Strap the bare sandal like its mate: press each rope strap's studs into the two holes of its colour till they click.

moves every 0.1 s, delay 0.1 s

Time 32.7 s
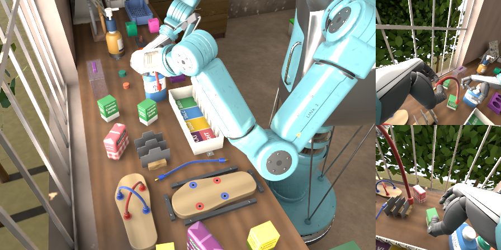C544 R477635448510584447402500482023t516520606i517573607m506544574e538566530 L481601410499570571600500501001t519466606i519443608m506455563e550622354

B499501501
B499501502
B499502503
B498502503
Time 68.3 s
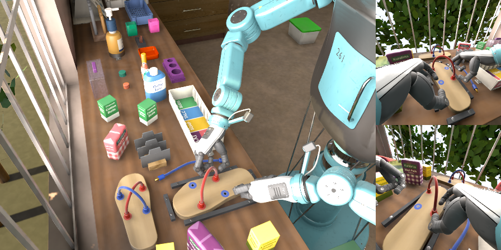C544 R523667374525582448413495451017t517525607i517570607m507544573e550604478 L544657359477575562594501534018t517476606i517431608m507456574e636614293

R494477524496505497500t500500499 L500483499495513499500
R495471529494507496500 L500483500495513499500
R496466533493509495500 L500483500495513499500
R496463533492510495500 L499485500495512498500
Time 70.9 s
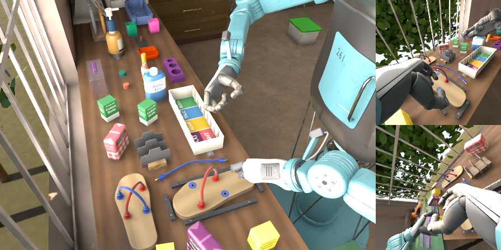C544 R530613391528484405427561469018t517524607i517570608m507544574e561600511 L544643359502584555600499497018t517476606i517431608m507456574e622596283

R488461509467510453500e507507504
R480464516466511451500e511510504
R475470521464511449500e511511504
R468477527463512448500e510509503
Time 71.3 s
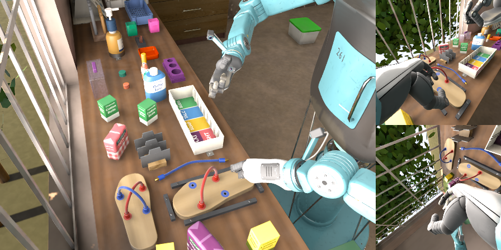C544 R522595397483436425472576441018t517524607i517570608m507544574e565604512 L544643359502584555600499497018t517476606i517431608m507456574e622596283

R463485531461512448500e510510501
R459493536460513448500e510511499
R458502539457515448500e509513497
R458510542455517449500e507513494
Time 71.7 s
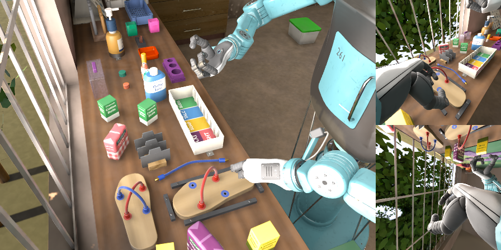C544 R503590412422443473505538407018t517524607i517570608m507544574e569607513 L544643359502584555600499497018t517476606i517431608m507456574e622596283

R461518543453519451500e506514491
R466525543452521453500e506515489
R473532541453522456500e505515487
R482536536454523458500e505515486
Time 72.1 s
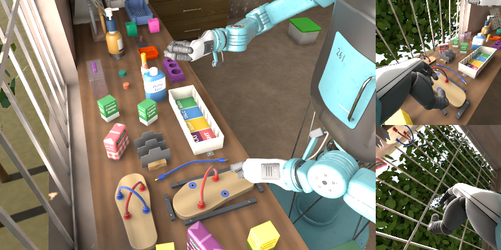C544 R486601433402510518480472406018t517524607i517570608m507544574e572613510 L544643359502584555600499497018t517476606i517431608m507456574e622596283

R491538531456523461500e504514485
R499537524460523465500e504513486
R505535518465521468500
R509531512470519472500
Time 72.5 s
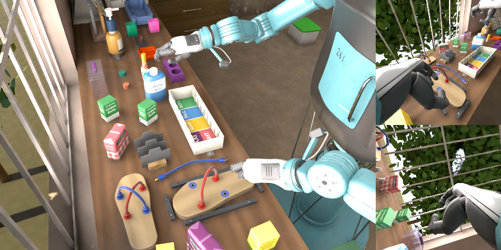C544 R485619445433572520431450448018t517524607i517570608m507544574e574619505 L544643359502584555600499497018t517476606i517431608m507456574e622596283

R511526508475516476500
R512521505480513480500e503506493
R510515503485510484500e502503496
R507510501490507489500e501502496
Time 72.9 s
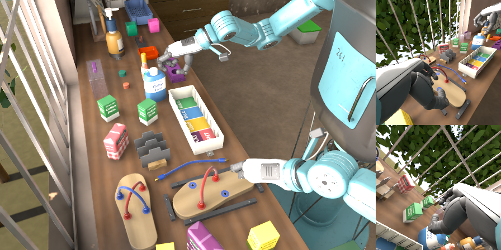C544 R491631448465594502408466482018t517524607i517570608m507544574e576623500 L544643359502584555600499497018t517476606i517431608m507456574e622596283

R504506500495504494500
hold
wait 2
B500500501
B500500509
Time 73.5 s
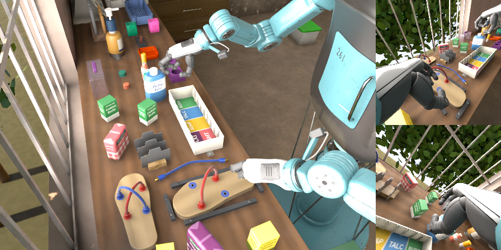C544 R492633448472596497405472489018t517524607i517570608m507544574e576624499 L544643359502584555600499497018t517476606i517431608m507456574e622596283

B500500524
B500500539
B500500552
R501500500 B499500561
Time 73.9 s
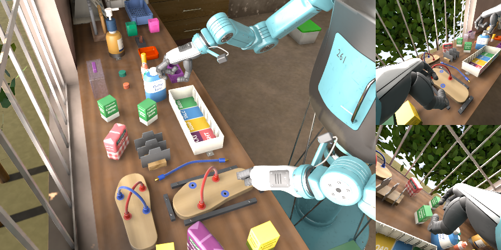C544 R490633437472596495406472482018t517524607i517570608m507544574e571624494 L548643352499584555600499504018t517476606i517431608m507456574e631596282

B499499567
B499499569
R500500500499500500500 B499500568
B500500562
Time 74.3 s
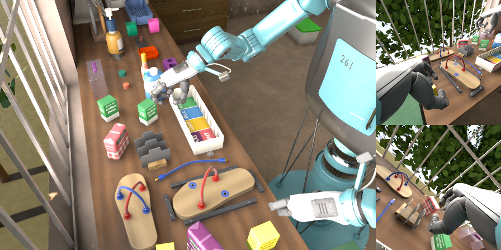C544 R489633407474596490411472464018t517524607i517570608m507544574e556624479 L563643335488584553597499524018t517476606i517431608m507456574e658596282

B500500552
R499500501 B500500540
B499500525
B500500510
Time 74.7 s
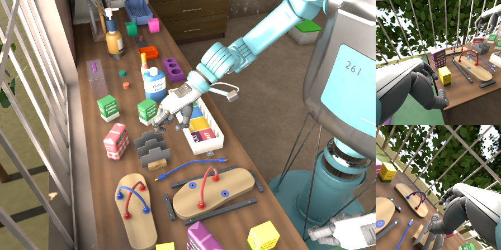C544 R493633381476596485418472450018t517524607i517570608m507544574e547624463 L577643322479584551592500539018t517476606i517431608m507456574e679596286

hold
hold
hold
hold
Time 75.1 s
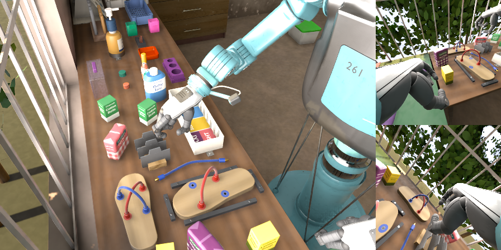C544 R493633379476596485419472448018t517524607i517570608m507544574e546624462 L578643321478584550591499541018t517476606i517431608m507456574e681596287

hold
hold
Rt500500501i500501502m500500501
Rt501495509i499508511m499500512
Rt502482516i501521517m498509532
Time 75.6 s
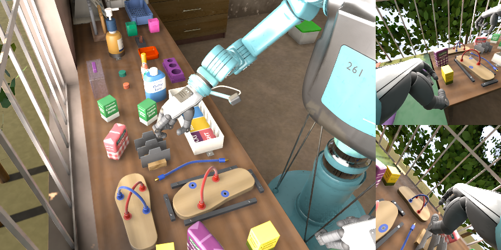C544 R493633379476596485419472448019t517524607i517571609m507544575e546624462 L578643321478584550591499541018t517476606i517431608m507456574e681596287

Rt499470515i502528513m498538546
Rt498470507i504522505m498559536
Rt499482501i504511500m500552517
Rt498493499i503506499m500525502
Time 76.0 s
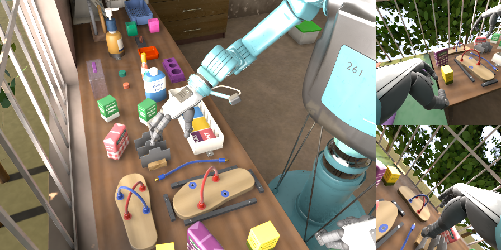C544 R493633379476596485419472448087t517493624i519601625m504588625e546624462 L578643321478584550591499541018t517476606i517431608m507456574e681596287

Rt499497499i501504499m500510499
Rm500504500
hold
hold
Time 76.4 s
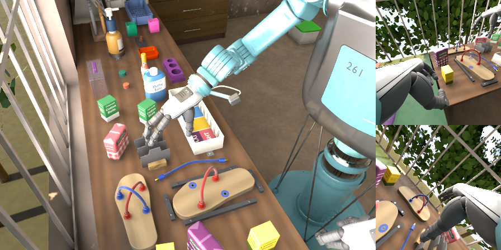C544 R493633379476596485419472448096t516488623i521605624m504606625e546624462 L578643321478584550591499541018t517476606i517431608m507456574e681596287

R501502501501500498500
R502505502502500496500
R503509503504500493500
R504513505506500491500
R506517507508500488500
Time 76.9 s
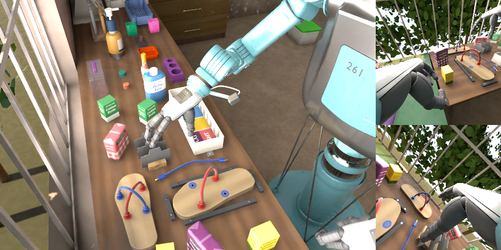C544 R494635380482598488418478448096t516488623i521605624m504606625e546623461 L578643321478584550591499541018t517476606i517431608m507456574e681596287

R507519507509500486500
R507520507510500485500
R507521507510500485500
R507523507509500486500
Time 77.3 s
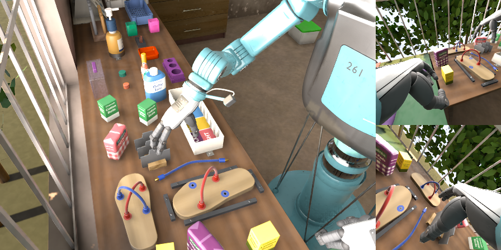C544 R497643383501600501416501446096t516488623i521605624m504606625e544622458 L578643321478584550591499541018t517476606i517431608m507456574e681596287

R506526506507500488500
R504527504505500492500
R502526503503500495500
R501521502
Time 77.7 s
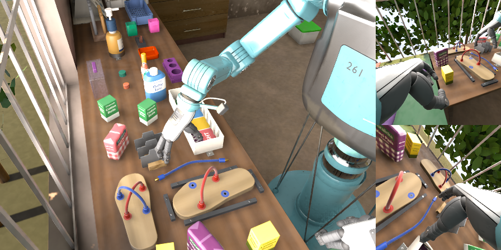C544 R501654386518598511418522448096t516488623i521605624m504606625e544622455 L578643321478584550591499541018t517476606i517431608m507456574e681596287

R501515501
hold
R500502500
hold
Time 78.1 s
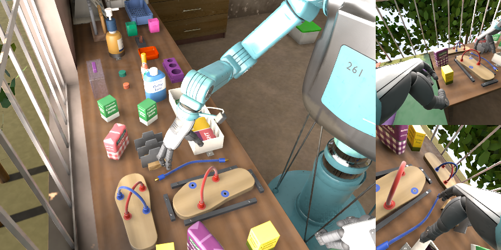C544 R501661387521597513418524448096t516488623i521605624m504606625e545624456 L578643321478584550591499541018t517476606i517431608m507456574e681596287

R500500500501500500500
R500500500
R500500500500500500500
hold
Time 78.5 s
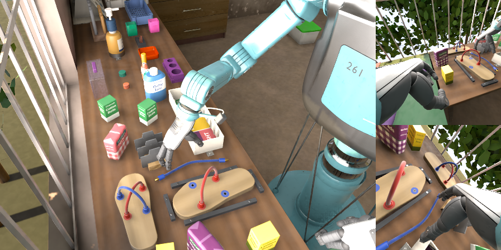C544 R501661387520597513418524448096t516488623i521605624m504606625e545623455 L578643321478584550591499541018t517476606i517431608m507456574e681596287

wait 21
R499503500
R499508500
R500513499
R500515499
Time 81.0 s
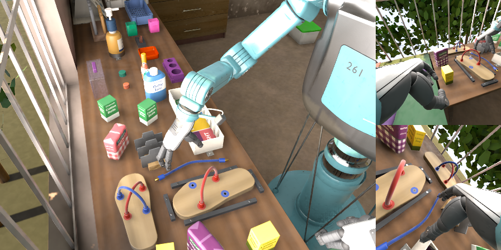C544 R501662387520597513418524448096t516488623i521605624m504606625e545624456 L578643321478584550591499541018t517476606i517431608m507456574e681596287

R500513500
R500510500
R499506497
R497502494
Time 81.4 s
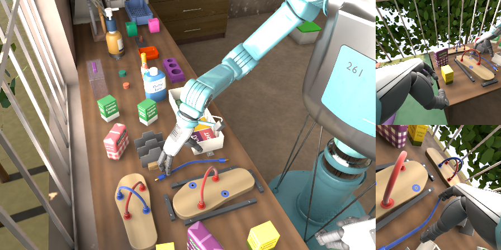C544 R501668386520597513418524448096t516488623i521605624m504606625e547625455 L578643321478584550591499541018t517476606i517431608m507456574e681596287

R495500491
R494500490
R494499490
R495499491
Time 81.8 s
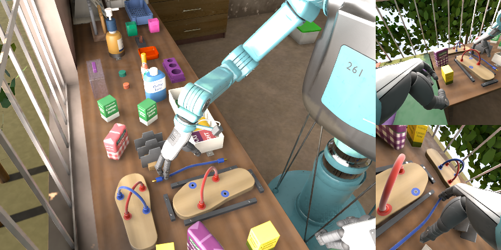C544 R499668383521597513418524448096t516488623i521605624m504606625e546624452 L578643321478584550591499541018t517476606i517431608m507456574e681596287

R497498495
R500496498
R503487501
R505479503
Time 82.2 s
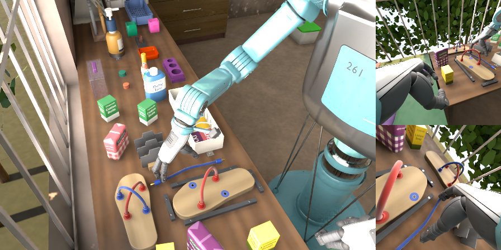C544 R498667381520597513418524448096t516488623i521605624m504606625e545623449 L578643321478584550591499541018t517476606i517431608m507456574e681596287

R505478504
R504483503
R502490502
hold
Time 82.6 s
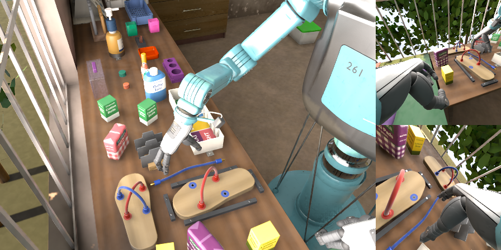C544 R500659382520597513418524448096t516488623i521605624m504606625e544623451 L578643321478584550591499541018t517476606i517431608m507456574e681596287

hold
hold
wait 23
Ri499500500m500487500
Ri497500500m500461491
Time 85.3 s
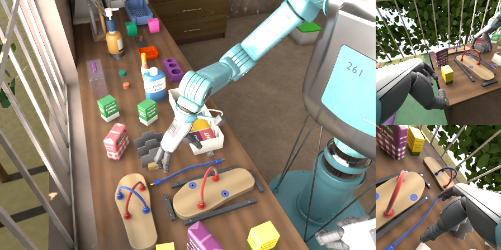C544 R500658382520597513418524448096t516488623i521605624m504606625e544622451 L578643321478584550591499541018t517476606i517431608m507456574e681596287

Ri495500500m501444468
Rm502454454
Ri497500500m502477460
hold
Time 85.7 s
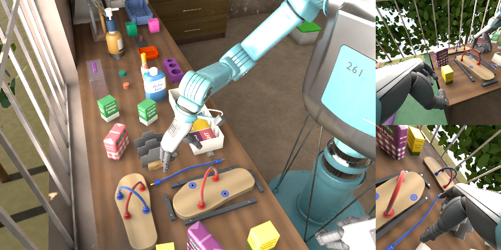C544 R500658382520597513418524448075t516488623i517606624m505549595e544622451 L578643321478584550591499541018t517476606i517431608m507456574e681596287

hold
hold
hold
R499499499500499501500t499504501i500499500
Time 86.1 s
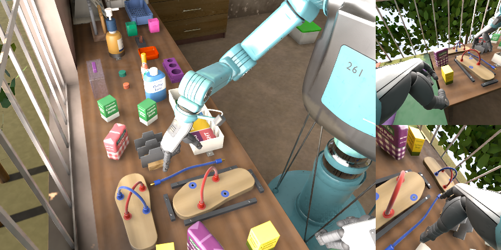C544 R500658382520597513418524448072t516488623i515606624m506543574e544622451 L578643321478584550591499541018t517476606i517431608m507456574e681596287

R498499498501496502500t499512502i500494502
R496498498502492503500t500516501i500489502
R495497497503488504500t500514496i500485499
R494497496503485506500t500511491i500488497
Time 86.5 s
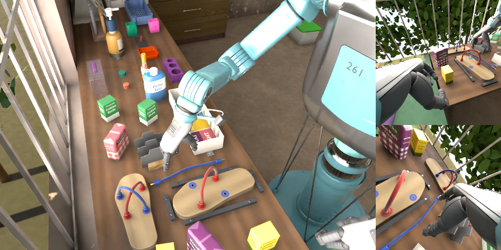C544 R499657381516597516422523442054t515501624i515597626m506543574e543622451 L578643321478584550591499541018t517476606i517431608m507456574e681596287

R493496496504484507500t501512483i500491490
R492496496504484507500i501490484
R492496495503483507500t501511491i501489486
R493496495502483508500t500511497i501490492
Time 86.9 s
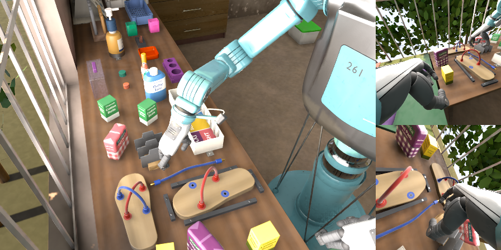C544 R495656380501597524436519426032t516515608i516580612m506543574e540619450 L578643321478584550591499541018t517476606i517431608m507456574e681596287

R493496496502483508500t501510499i501490498
R492495496502483508500t501508500i501495500
R492496496501484508500t501505500i501495500
R493498496501484508500t500499499i500498499
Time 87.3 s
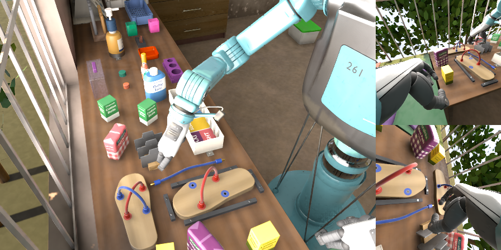C544 R491654378483595525454515412015t517527607i517570608m506543574e538617452 L578643321478584550591499541018t517476606i517431608m507456574e681596287

R494499496500483508500t499500498i501491497m500500498
R495500496499483507500t500499500i500497500m500501500
R495502497499483507500t500501500i500498500
R495504498499483508500t501509498i501493498m500500498
